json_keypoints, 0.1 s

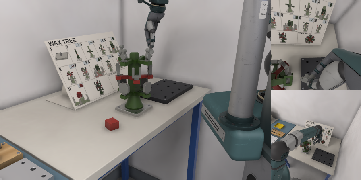R 467 323 1043, -49 0 -87, 86 16 -48, 3, tips 15 33 124, 16 58 126, 7 44 67. Base. Camera -572 439 1220, 94 -5 -34, -5 -100 1
{"arm": {"points": [525.4, 322.9, 1147.8, 457.3, 320.7, 1048.4, 477.0, 324.3, 1037.4], "thumb": [15.3, 33.2, 124.3], "index": [15.9, 57.5, 126.0], "middle": [6.7, 44.4, 66.9]}, "base": [0.0, 0.0, 0.000]}

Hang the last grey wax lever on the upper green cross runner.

{"arm": {"points": [520.9, 310.6, 1174.7, 445.3, 333.2, 1083.8, 461.0, 329.2, 1072.0], "thumb": [15.3, 38.9, 122.5], "index": [16.9, 51.5, 124.2], "middle": [6.7, 44.4, 66.7]}}
